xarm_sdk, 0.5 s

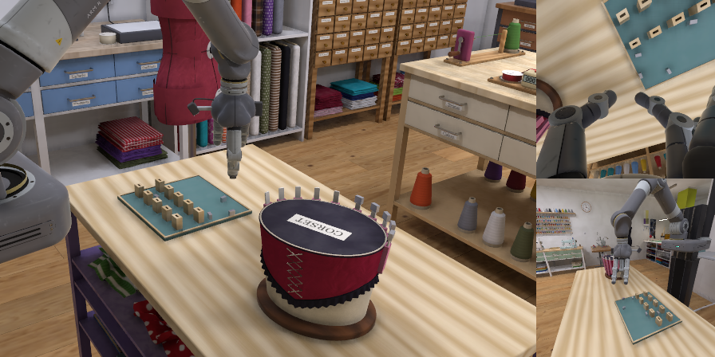R 639 102 946, -2 -1 -100, 59 81 -2, 28, tips 0 -26 176, 30 125 157, 0 25 178, -30 121 160. Base. Camera -201 -898 1520, 63 65 -42, 73 -68 4
arm.set_servo_cartesian([638.8, 102.1, 945.9, -178.7, -0.5, 143.6])
arm.set_gripper_position(154)
arm.move_thumb(0.0, -26.2, 176.1)
arm.move_index(30.3, 124.6, 157.1)
arm.move_middle(0.0, 24.8, 178.3)
arm.move_ring(-30.3, 121.0, 160.3)
base.move(0.0, 0.0, 0.0)

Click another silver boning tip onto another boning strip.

arm.set_servo_cartesian([626.7, 217.5, 899.9, -179.8, -0.2, 159.9])
arm.move_thumb(0.0, -26.1, 176.2)
arm.move_index(30.3, 124.7, 157.3)
arm.move_middle(0.0, 24.7, 178.4)
arm.move_ring(-30.3, 124.0, 157.3)
